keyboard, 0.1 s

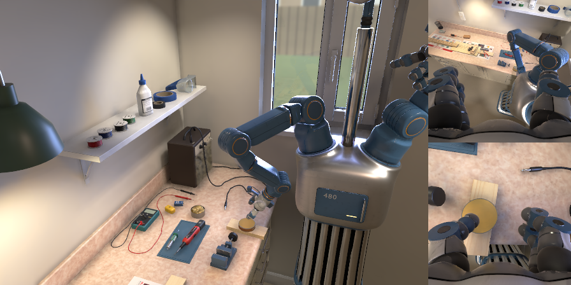R 147 906 1230, -51 81 28, 34 -11 93, 61, tips 0 -42 116, 16 41 117, -15 42 118. L 525 213 902, -83 55 12, 9 -9 99, 115, tips 0 72 116, 15 -71 117, -15 -71 117. Camera 1001, -1 42 91, 100 3 0

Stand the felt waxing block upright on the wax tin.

R> d9 f1 w14 e4 x6 thumb 0 2 0 index 0 -2 0 middle 0 -3 0
